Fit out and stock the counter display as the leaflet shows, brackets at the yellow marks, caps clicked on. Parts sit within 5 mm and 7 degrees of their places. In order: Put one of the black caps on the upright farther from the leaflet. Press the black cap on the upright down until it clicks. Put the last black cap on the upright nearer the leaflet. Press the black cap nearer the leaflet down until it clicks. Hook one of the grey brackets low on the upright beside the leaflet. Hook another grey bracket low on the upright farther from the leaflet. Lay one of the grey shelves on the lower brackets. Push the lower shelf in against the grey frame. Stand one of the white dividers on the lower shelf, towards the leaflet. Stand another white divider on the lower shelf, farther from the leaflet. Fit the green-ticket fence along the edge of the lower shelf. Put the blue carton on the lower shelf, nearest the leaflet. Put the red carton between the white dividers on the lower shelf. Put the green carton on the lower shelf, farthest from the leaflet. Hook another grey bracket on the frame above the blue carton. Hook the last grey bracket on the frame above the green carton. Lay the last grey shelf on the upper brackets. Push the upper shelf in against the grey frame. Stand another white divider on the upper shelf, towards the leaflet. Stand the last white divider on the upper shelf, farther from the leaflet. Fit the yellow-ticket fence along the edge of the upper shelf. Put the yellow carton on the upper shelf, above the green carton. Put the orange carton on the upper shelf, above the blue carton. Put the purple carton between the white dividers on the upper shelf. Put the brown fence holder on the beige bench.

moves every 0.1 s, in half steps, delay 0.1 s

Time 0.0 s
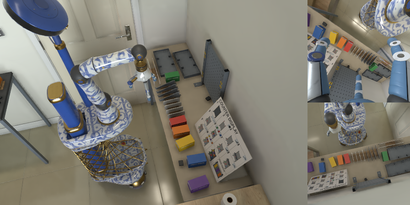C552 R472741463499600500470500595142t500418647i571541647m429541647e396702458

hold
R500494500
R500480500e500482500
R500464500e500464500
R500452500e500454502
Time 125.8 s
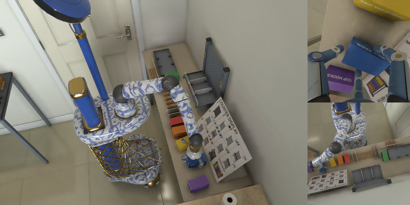C552 R537839399500600500599500517081t500451646i542524646m458524647e509732461

Rt500503500i498498500m502499500
Rt500505500i496497500m504498500
Rt500505500
Rt500505500i496498500m504498500
Rt500505500i496498500m504497500
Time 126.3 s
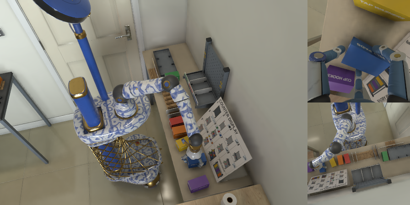C552 R537839399500600500599500517074t500456646i539522646m460523647e509732461

Rt500505500i496498500m504497500
Rt500505500i496498500m504498500
Rt500499500i496498500m504498500
Ri500500501m504498500
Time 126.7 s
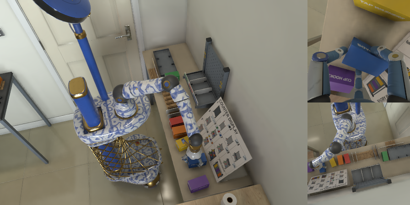C552 R537839399500600500599500517064t500461647i535520646m464520647e509732461

Rt500503499i496498499m504498499
Rt500509499i491495498m509495498
Rt500513497i485492496m514492496
Ri485492496m514492496
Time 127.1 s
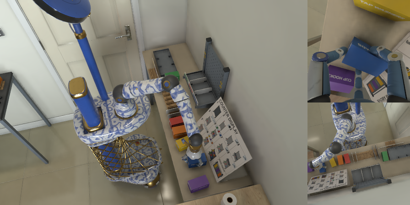C552 R537839399500600500599500517062t500462646i535520647m466519646e509732461

Rm514493496
hold
Rm514494496
R500496500
R500480500
R500460500
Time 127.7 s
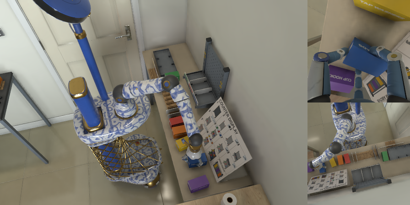C552 R537839399500600500599500517058t500464646i534519646m467518646e509732461

R500436502
R500418508
R505416534500498500500i485494496m515494496e477452542
R507424564e475450562
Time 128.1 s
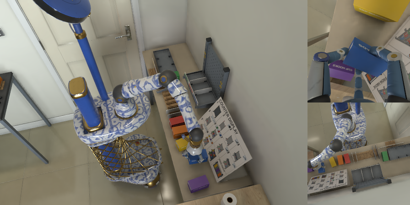C552 R537825400500600500599500517058t500465646i534519646m467518646e505725464

R510436588500498500500e473450572
R510444596e469452575
R510448600
R512450602
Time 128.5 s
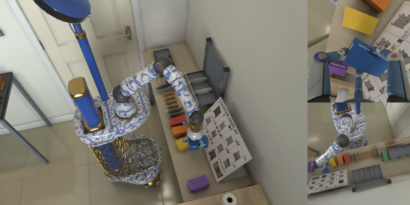C552 R539812418501600500598499518058t500465646i533519646m467518646e500715478

R512450604
R510450602500498500500
R510450602i484494496m515495496e455472559
R510450602e457478555
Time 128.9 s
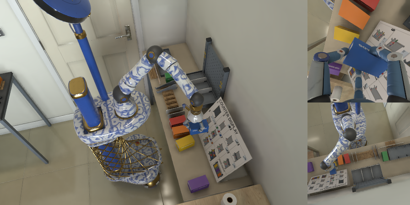C552 R542801442501600499598499519058t500465646i533519646m467518646e488705495

R512450602e457480547
R512450602502498500500e457480541
R512452602
R514456602
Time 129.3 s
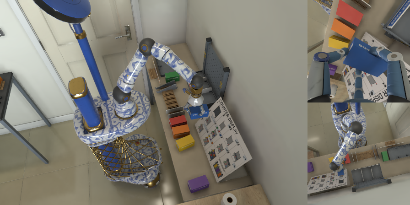C552 R544792461501600499598499519058t500465646i533519646m467519646e480702502

R520468604
R528482606
R536498605502498500500e507524542
R542512601i484495496m516496496
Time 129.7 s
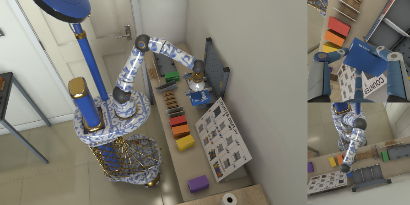C552 R549786482500600499598500519058t500465646i533519646m467519646e475701510

R548524587502498500500
R547530567
R541530539
R530524517
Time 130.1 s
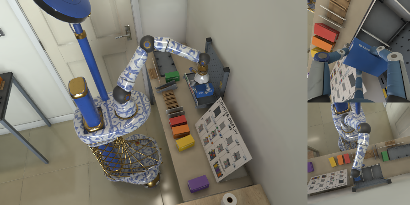C552 R558791499500600499598500521058t500466645i533520647m468519646e480709517

R518514502
Rt500506499i484495496
hold
hold
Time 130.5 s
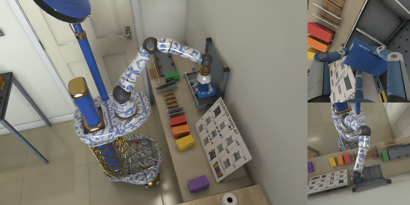C552 R561794500500600500598500521058t500465646i533520647m468519646e484712518

hold
R496512496
R492526494500500498500
R494538494
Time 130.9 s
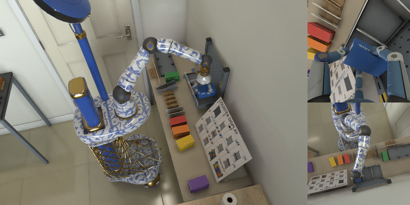C552 R561795500500600500598500520058t500465646i533520647m468519646e484712518

R498540496
R500538498
R498530500i483496496e506512508
R498522500e504510508
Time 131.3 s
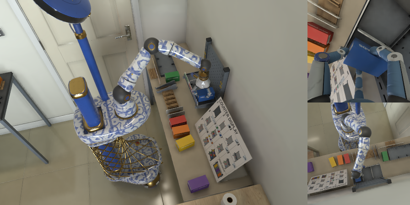C552 R560803499501600500598499520058t500465646i533520647m468519646e485714519

R500518500t500504499i488496497m512496497e504508506
Rt500501500i496498499m504499499
R500502500t500499500i501500500m499500500
Rt500498500i501500500m499501500
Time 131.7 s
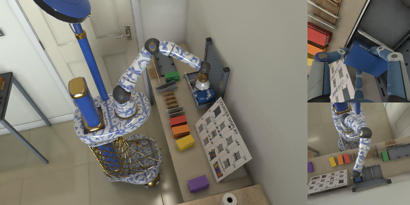C552 R560807499501600500598499521060t500465646i534520647m467520646e486716520

Rt500498500i501501500m499501500
Rt500498500i501501500m499501500
Rt500494500i504503500m496503500
Rt500493500i504503500
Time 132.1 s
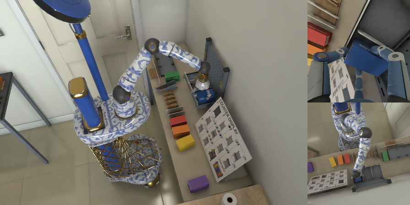C552 R560807499501600500598499521064t500462646i536521647m465521646e486715520

Ri503501500m497501500
Ri500499500m499500500
R500498500i499499500
R500482500
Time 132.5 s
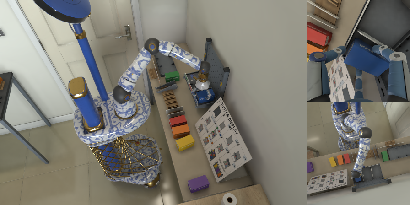C552 R560806499501600500598499521073t500456646i539522647m462522646e486715520

R498464498t500499501
R488450492
R472448483500498500500i501500500
R447462467m499500500
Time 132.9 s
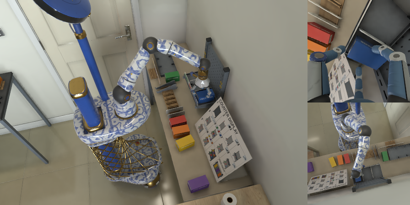C552 R559799498501600500598499521073t500455647i538522647m462522646e484712519

R425484453e448454483
R417510447e452460485
R419530447500498502500e462468483
R423548449
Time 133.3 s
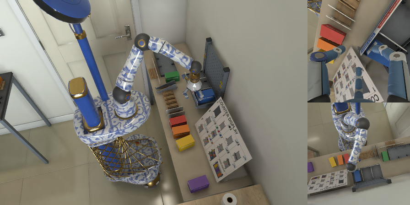C552 R544797489502600501598498521074t500455647i539522647m461522646e473703515

R425556451
R427558455498500502500
R427560455
R429560455498498502500
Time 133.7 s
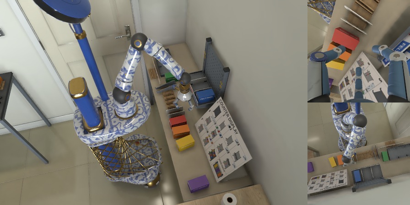C552 R528809479501600501597499523074t500455647i539522647m461522646e469698510

R431560455e514500482
R443560463
R462560475
R480552486
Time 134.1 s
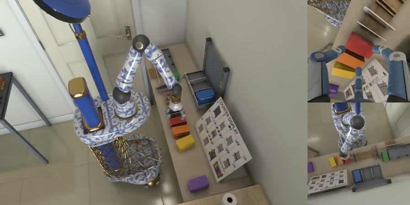C552 R515822471501600500597499523074t500455647i539522647m461522646e472698506

R494538496
R500518500
hold
R500500500
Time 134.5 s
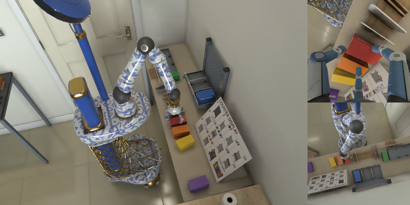C552 R514829470500600500597500523074t500455647i539522647m461522646e478701504

hold
R500502500t500498500i501501500m499501500
R500510500
R500520500
R500528502500498502500
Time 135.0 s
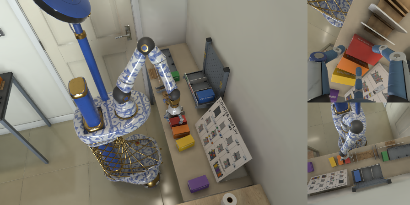C552 R514830470500600500597500523076t500454647i540523647m460523646e480702503

R500528500
R500524500
R500516500t500498500i502502500m497501500
R500508498t500496500i504502500m496502500
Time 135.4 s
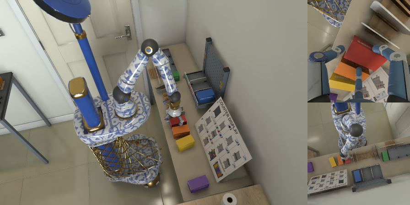C552 R514835470500600500597500524076t500453647i540523647m460523646e483704503

R502502494t500498500i502501500m497501500
R502500492t500495500i505503500m494504500
R502500492m493504500
Rm493504500
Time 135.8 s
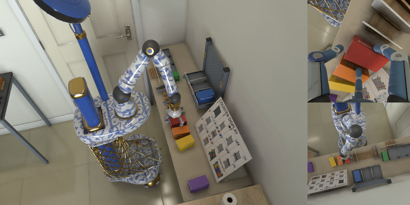C552 R514836469500600500597500524083t500450647i543525647m457525646e485705502

Rm496502500
Rm499500500
Rm501499500
Rt500502500i498499500m502498500
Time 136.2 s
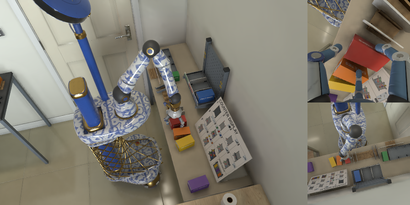C552 R514836469500600500597500524091t500447647i546527647m452528646e485705502

R500500502
R500502504t500505499i493496499m507496500
R498506506t500504500i497498500m504498500
R498508506t500505500i496497500m505498500
R500510506t500501500i499499500m501500500
